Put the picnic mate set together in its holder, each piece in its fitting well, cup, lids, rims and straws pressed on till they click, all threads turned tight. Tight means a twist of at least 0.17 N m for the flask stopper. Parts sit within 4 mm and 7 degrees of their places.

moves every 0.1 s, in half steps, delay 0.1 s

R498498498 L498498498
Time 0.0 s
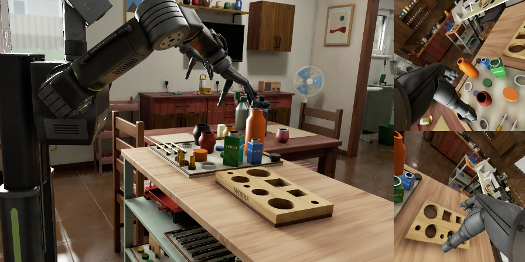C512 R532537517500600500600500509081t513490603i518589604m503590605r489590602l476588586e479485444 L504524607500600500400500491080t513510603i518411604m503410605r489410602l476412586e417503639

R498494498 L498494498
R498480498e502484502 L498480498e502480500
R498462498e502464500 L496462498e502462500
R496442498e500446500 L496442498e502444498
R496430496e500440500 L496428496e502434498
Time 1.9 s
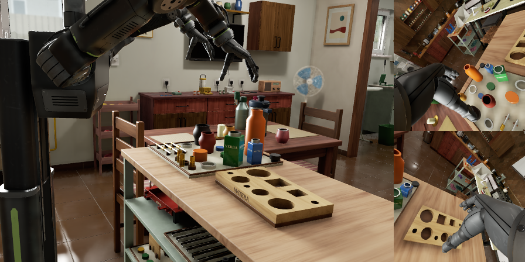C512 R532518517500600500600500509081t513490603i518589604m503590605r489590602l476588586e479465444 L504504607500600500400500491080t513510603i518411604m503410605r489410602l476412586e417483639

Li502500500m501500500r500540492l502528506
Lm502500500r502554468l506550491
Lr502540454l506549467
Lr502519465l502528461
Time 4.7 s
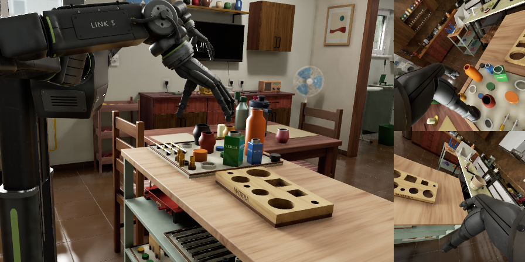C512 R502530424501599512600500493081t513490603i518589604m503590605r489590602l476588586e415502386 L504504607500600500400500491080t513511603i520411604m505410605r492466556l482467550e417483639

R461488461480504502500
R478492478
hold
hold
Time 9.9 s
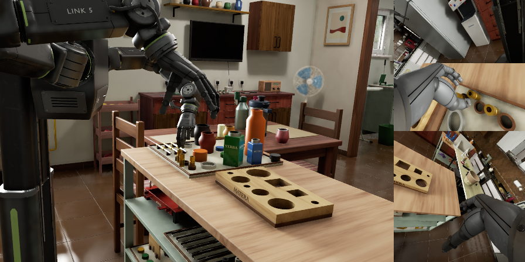C512 R496528417500600500600500491081t513490603i518589604m503590605r489590602l476588586e405497388 L490583563500600500517500599039t513487604i520434605m505435605r492466555l482467550e450506633

hold
hold
L496500502
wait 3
L498520500500502500500t500497500i500502500m500502500
L498540500t500495500i500505500m500504500
L500554500
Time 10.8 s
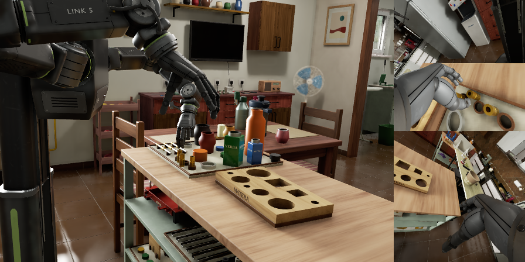C512 R496528417500600500600500491081t513490603i518589604m503590605r489590602l476588586e405497388 L490583563500600500517500599039t513486604i520435605m505435605r492466555l482467550e450507633

L500556500t500496500i500504500m500504500
L498546500500500500500t500497500i500504500m500504500
L498534500t500497500i500504500m500504500
L496520502t500497500i500504500m500504500
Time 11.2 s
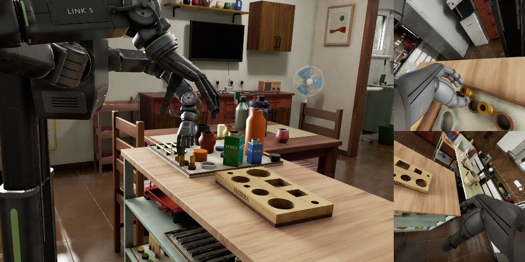C512 R496528417500600500600500491081t513490603i518589604m503590605r489590602l476588586e405497388 L490592563500600500517500598029t513481604i520440605m505440605r492466555l482467550e452511631

L498510502500502500500t500497500i500504500m500504500
Lt500496500i500504500m500504500
Li500504500m500504500
L498498500500502500500t500496500i500504500m500504500
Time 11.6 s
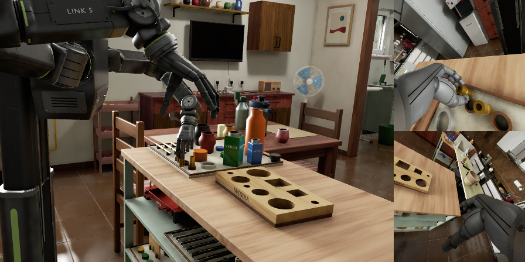C512 R496528417500600500600500491081t513490603i518589604m503590605r489590602l476588586e405497388 L490594563500600500518500598019t513477604i520446605m505445605r492466555l482467550e453512631

L498498500t500496500i500504500m500504500
L498498500500502500500i500504500m500504500
L498496502t499501500i500504500m500499500e504494496
L498480502500502500500t500498500i500501500m500501500e502482500
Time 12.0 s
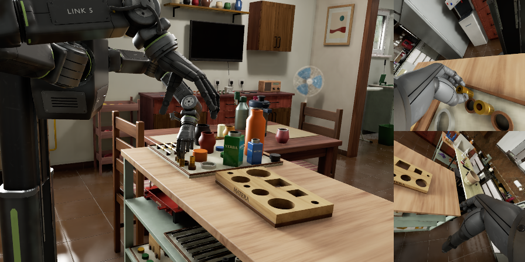C512 R496528417500600500600500491081t513490603i518589604m503590605r489590602l476588586e405496388 L490594563500600500519500598014t513475605i520449605m505449605r492466555l482467550e453512631

L498458500t500492498i500502499m500503499r500500499l500500499e496472506
L505426492500500500500t502486496i499503498m500506498r500500497l501500498
L513404483500498500500t501489497m500504498
L534404457500492500500i499505499m500506498l501500498
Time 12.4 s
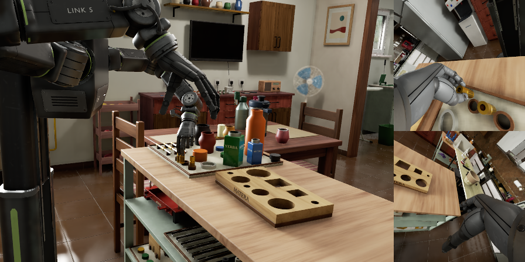C512 R496528417500600500600500491081t513490603i518589604m503590605r489590602l476588586e404496388 L490590563500600500520500598012t513474604i520450605m505448605r492466554l482467550e453509631

L556420428500488500500r500500498l501500498e549462462
L576446404500484500500t501490497r500500498e577470436
L589466391500482500500t501488497i499506498m499507497r500500498l500500498e591476417
L592482383500480500500t501487496m499508497r500500498l500500498e592488407
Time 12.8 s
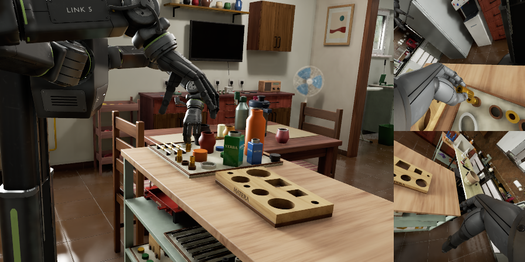C512 R496528417500600500600500491081t513490603i518589604m503590605r489590602l476588586e404496388 L497577555500600500515500599012t513474604i520450605m506449606r492466551l483467547e458503627

L594490381500480498500r500500498e588498399
L594496381498478498500r500500498l500500498e583504392
L594500381498478498500r500499498e578508384
L594504381498478498500e570514379
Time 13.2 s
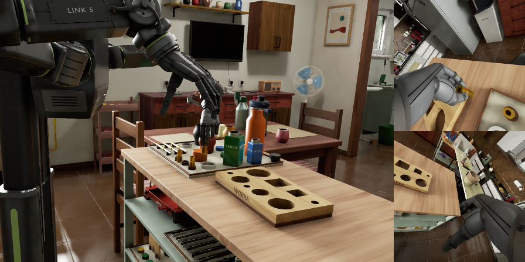C512 R496528417500600500600500491081t513490603i518589604m503590605r489590602l476588586e404496388 L513575535499600501503499600011t513474604i520451605m505449606r492467549l482467545e474502608

L594506381500480498500e562520373
L594510381500480498500e555528366
L594512381498480498500e543536365
L589518387498480496500
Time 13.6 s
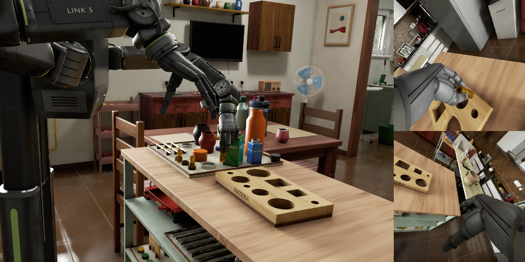C512 R496528417500600500600500491081t513490603i518589604m503590605r489590602l476588586e404496388 L526575519499600501494499600011t513474604i520451605m505449606r492466548l482467544e482504593

L580526398498482496500
L558538424498486496500
L536546453
L518542477500494498500
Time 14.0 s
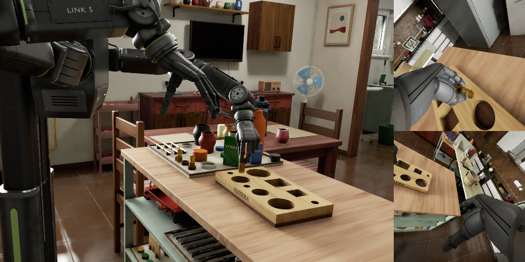C512 R496528416500600500600500491081t513490603i518589604m503590605r489590602l476588586e404496388 L539579503499600500485500599011t513474604i520451605m505449606r492466548l482467544e486511573

L507530493
hold
L498508502
L498502502
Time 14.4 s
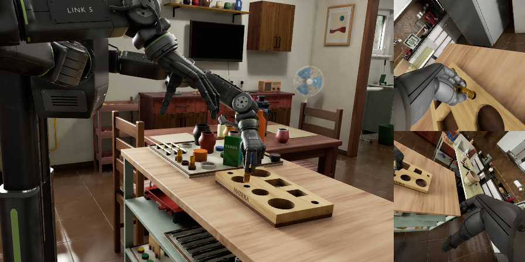C512 R496528417500600500600500491081t513490603i518589604m503590605r489590602l476588586e404496388 L542584500499600500482500598011t513474604i520451605m505449606r492466548l482467544e486517568

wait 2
L498498502
hold
L498500502498502498500
L498504500496502496500
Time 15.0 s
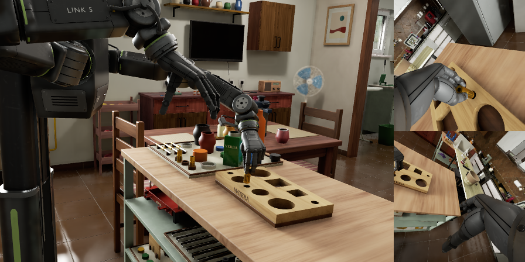C512 R496528417500600500600500491081t513490603i518589604m503590605r489590602l476588586e404496388 L542585500500600500482500598011t513474604i520451605m505449606r492466548l482467544e486517568

L498506500495502494500
L496506500495500494500
L496504502495500494500
L498504502
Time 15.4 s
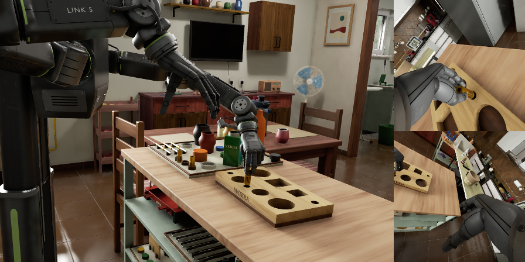C512 R496528417500600500600500491081t513490603i518589604m503590605r489590602l476588586e404496388 L542586499503600498483503599011t513474604i520451605m505449606r492466548l482467544e486518569

hold
hold
hold
hold
L496498502
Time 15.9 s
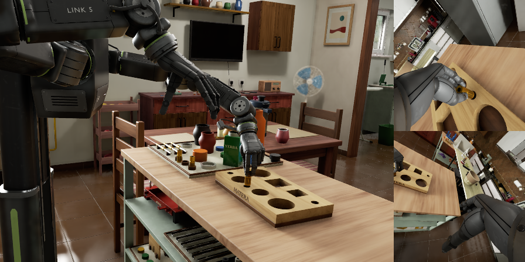C512 R496528417500600500600500491081t513490603i518589604m503590605r489590602l476588586e404496388 L542586499504600497483504598011t513474604i520451605m505449606r492466548l482467544e486519570

hold
L496500502
L496504502
L496508502
L496508502
L496508502
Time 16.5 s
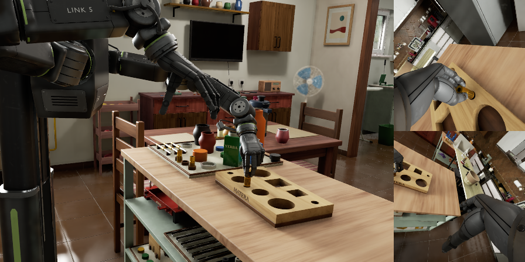C512 R496528417500600500600500491081t513490603i518589604m503590605r489590602l476588586e404496388 L542587499504600497483504598011t513474604i520451605m505449606r492466548l482467544e486519570

L496508502
L496510502
L498512502
L498514502
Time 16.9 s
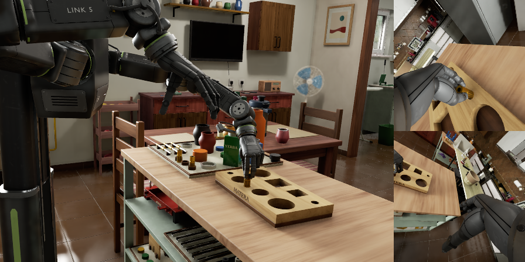C512 R496528417500600500600500491081t513490603i518589604m503590605r489590602l476588586e404496388 L542589499504600497483504598011t513474604i520451605m505449606r492466548l482467544e485520569

L498514502
L498514502
L498514502
L496514502
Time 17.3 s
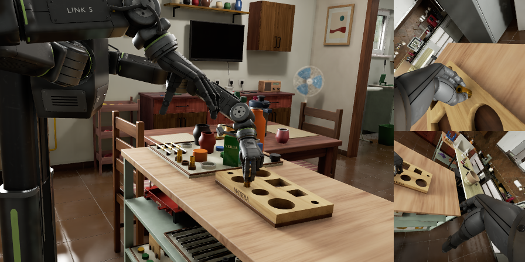C512 R496528417500600500600500491081t513490603i518589604m503590605r489590602l476588586e404496388 L542592499504600497483504598011t513474604i520451605m505449606r492466548l482467544e485523568

L496512502
L496510502e501504490
L498508502
L498506502
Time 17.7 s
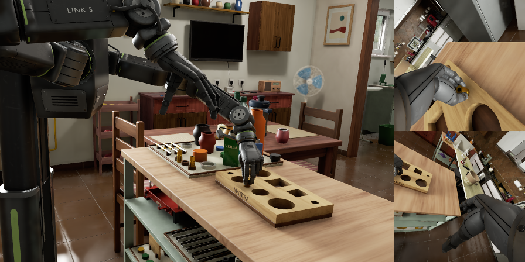C512 R496528417500600500600500491081t513490603i518589604m503590605r489590602l476588586e404496388 L542594499504600497483504598011t513474604i520451605m505449606r492466548l482467544e485523568

hold
hold
hold
Lt500494498i500503499m500504498
L498500502t500501500i500501500m500501500
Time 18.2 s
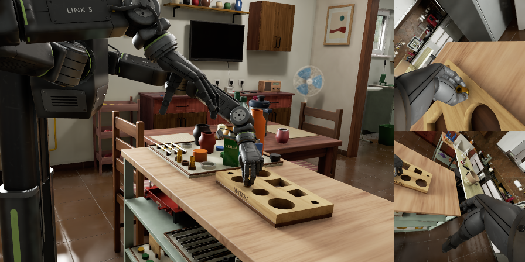C512 R496528417500600500600500491081t513490603i518589604m503590605r489590602l476588586e404496388 L542594499504600497483504598011t513474604i520451605m505449606r492466548l482467544e485523567

Li500499500m500499500
L496496502t500501500i500498500m500498500
L496478502t500501500i500497500m500497500
L494456505t500502500i500497500m500497500
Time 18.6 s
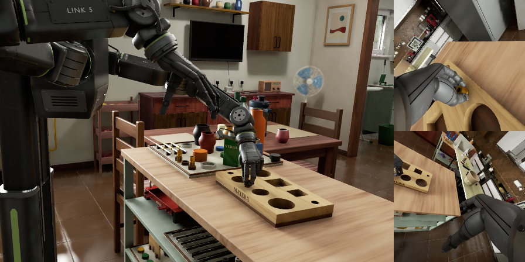C512 R496528417500600500600500491081t513490603i518589604m503590605r489590602l476588586e404496388 L542594499504600497483504598015t513476604i520449605m505447606r492466548l482467544e485523568

L482436525t500508500i500490500m500491500r500500502l500500501
L464426549t500511500i500487500m500488500r500501505l500499503
L441436582t500509500l500500503e493420612
L423452606502500502500e478422629
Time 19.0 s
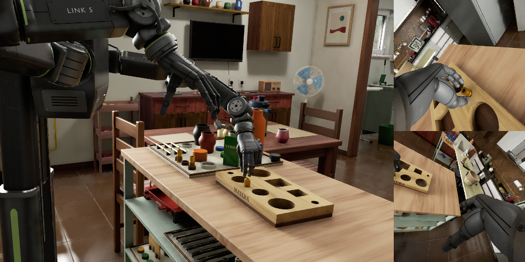C512 R496528416500600501600500491081t513490603i518589604m503590605r489590602l476588586e404496388 L538584504505600497483504598036t513485605i520437605m505436606r492467552l482467546e485514578

L410468621r500500502l500500501e465428634
L405478629502500504500r500500502l500500501e453438633
L403484631l500500501e444448628
L403488631502500504500r500500502l500500503
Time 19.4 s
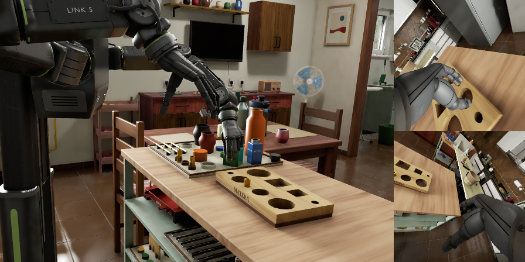C512 R496528417500600501600500491081t513490603i518589604m503590605r489590602l476588586e404496388 L525580523504600498483503598040t513487605i520435605m505434606r492467554l482467548e480503598

L401490630
L401492630502500506500
L401492632
L401494630e388514617
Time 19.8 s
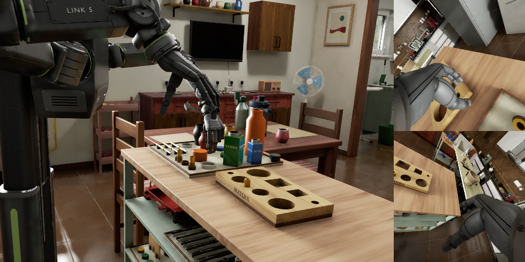C512 R496528417500600501600500491081t513490603i518589604m503590605r489590602l476588586e404496388 L513579540503600498482502598040t513487605i520435605m505434606r492467555l482467550e471499612

L403496631502500504500e374528614
L403498631e363542605
L407502629504500504500e360544591
Re504498500 L412510621
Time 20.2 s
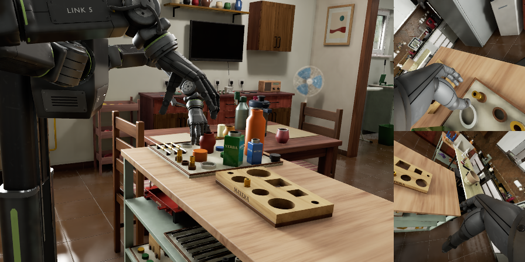C512 R496528417500600501600500491081t513490603i518589604m503590605r489590602l476588586e404496388 L499578559502600498482502598040t513487605i520435605m505434606r492467556l482467550e453502630

L428524599
L448536570
L469534542
L482526523
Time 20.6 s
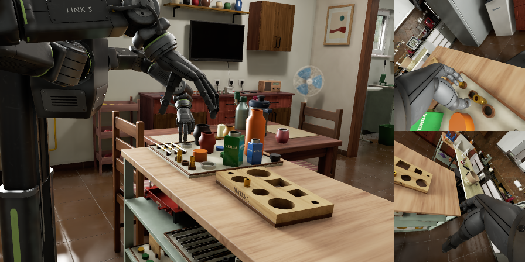C512 R496528417500600500600500491081t513490603i518589604m503590605r489590602l476588586e405496388 L488582574501600499482501598040t513487605i520435605m505434606r492467556l482467550e434508640

hold
hold
hold
L498500502
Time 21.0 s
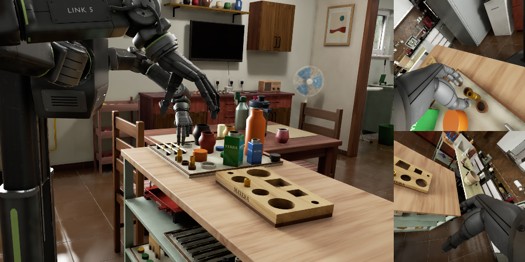C512 R496528417500600500600500491081t513490603i518589604m503590605r489590602l476588586e405496388 L487584576500600500482500598040t513487605i520435605m505434606r492467556l482467550e433509641

hold
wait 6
L498498498
hold
hold
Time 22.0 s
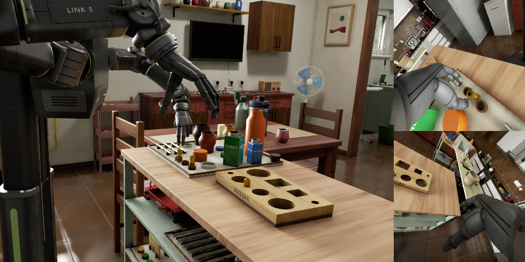C512 R496528417500600500600500491081t513490603i518589604m503590605r489590602l476588586e405496388 L487584576500600500482500598040t513487605i520435605m505434606r492467556l482467550e433509641

hold
hold
L498520502t500495500i500505500m500506500
L498538504
L498552504t500495500i500505500m500506500
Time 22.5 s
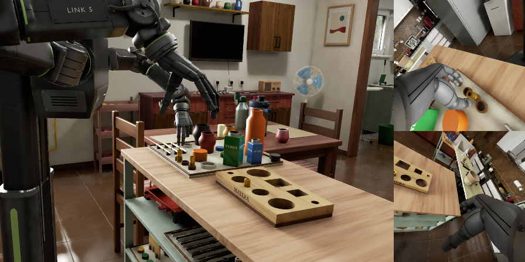C512 R496528417500600500600500491081t513490603i518589604m503590605r489590602l476588586e405496388 L487586576500600500482500598033t513484605i520438605m505438606r492467556l482467550e433510640

L498554504t500495500i500505500m500506500
L498544502t500496500i500505500m500506500
L498534500t500496500i500505500m500506500
Lt500495500i500505500m500506500
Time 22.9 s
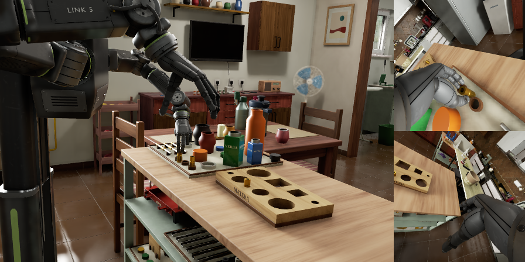C512 R496528417500600500600500491081t513490603i518589604m503590605r489590602l476588586e405496388 L487593576500600500482500598022t513479605i520444605m505445606r492467556l482467550e436512640

L498508500502502500500t500495500i500505500m500506500
Lt500495500i500505500m500506499
Lt500495500i500505500
L498500500500502500500t499500500i500505500m500501499
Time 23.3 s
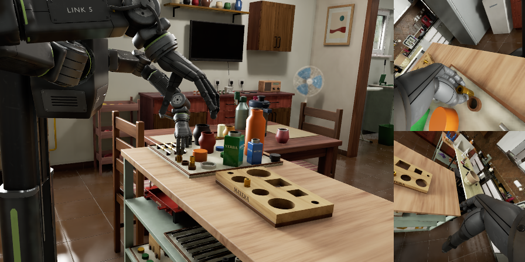C512 R496528417500600500600500491081t513490603i518589604m503590605r489590602l476588586e404496388 L487594576500600500483500599014t513476605i520449606m505450606r492467556l482467550e436513639

Lt500496499i500501500m500502499
Lt500491497i499503498m500505498r500499499l501500499
L498498502500502500500t501485496i499504498m500507498r500500497l501500498
L498482502t501488497m500506498
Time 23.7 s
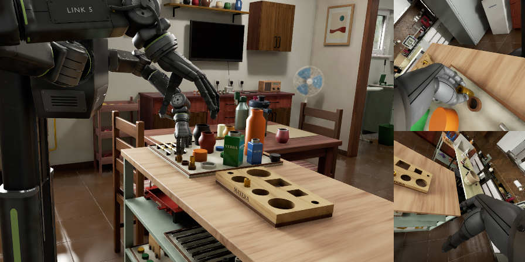C512 R496528417500600500600500491081t513490603i518589604m503590605r489590602l476588586e405496388 L487594576500600500484500599013t513475605i520450605m505450606r492466555l482467550e437513639

L498460500t501490497l500500498
L502428496r500500498l500500498
L509406489r500500498
L531404466
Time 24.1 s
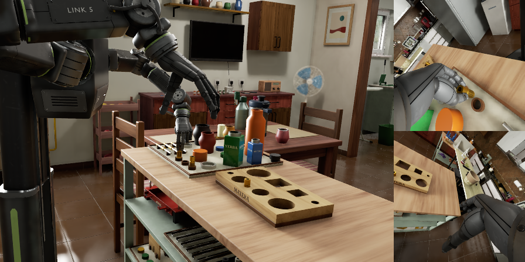C512 R496528417500600500600500491081t513490603i518589604m503590605r489590602l476588586e404496388 L487588576500600500484500599012t513475605i520449605m505450606r492467552l482467547e435511640

L555418440t500489497i499506498m500507497r500500498l500500498
L579442418t501487496m499508496r500500498
L592464403500498500500t501486496i498507498r500500498e617478439
L597480395r500499498l500499498e622484428
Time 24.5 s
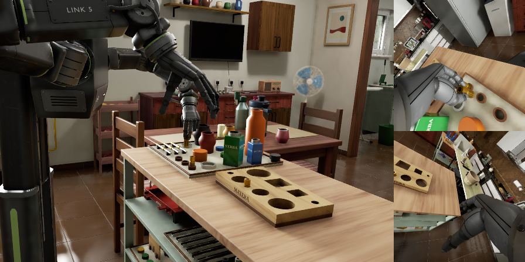C512 R496528417500600500600500491081t513490603i518589604m503590605r489590602l476588586e405496388 L498576565499600501484499599012t513475604i520450605m505450606r492467550l482467545e445507635

L597492393e619492419
Re498498500 L597498393498498498500e615498413
L597504393
L599508394498498498500r499499499l500499499
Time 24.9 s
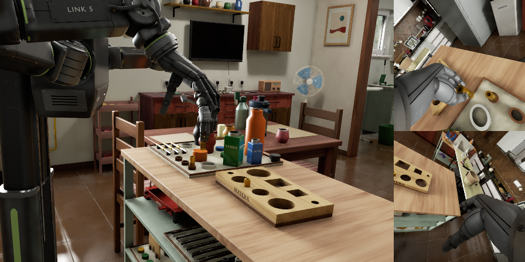C512 R496528417500600500600500491081t513490603i518589604m503590605r489590602l476588586e404495388 L513575549499600501484499599012t513474604i519449606m504451605r492466548l482466544e463506622

L599512394
L594520399
L584528408e565534395
L559540435e547534415
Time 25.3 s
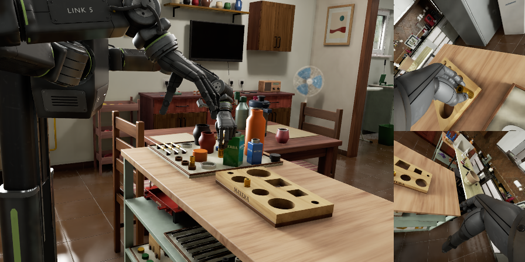C512 R496528417500600500600500491081t513490603i518589604m503590605r489590602l476588586e404496388 L527577534499600500483499599012t513474604i519449606m504451605r491465547l482465543e476510606

L535546461t500486496r500499499
L515542483
L506528495
L502516500500498498500
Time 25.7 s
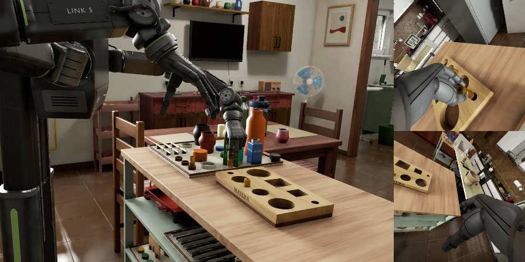C512 R496528417500600500600500491081t513490603i518589604m503590605r489590602l476588586e404496388 L532583528499600500483500599012t513474605i519449606m504451605r492464547l482465543e479514599

hold
hold
hold
hold
hold
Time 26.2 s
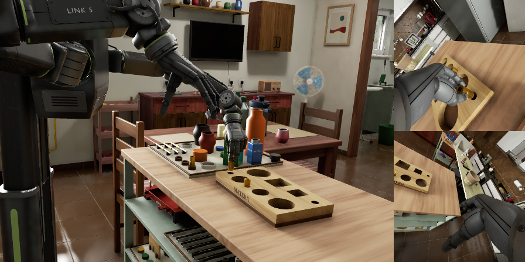C512 R496528417500600500600500491081t513490603i518589604m503590605r489590602l476588586e404496388 L532585528500600500482500598011t513474605i519449606m504451605r492464547l482465543e480515599

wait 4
L498502504498502500500
L498506506494502504500
L500510506492500503500
L500510504
L500510502
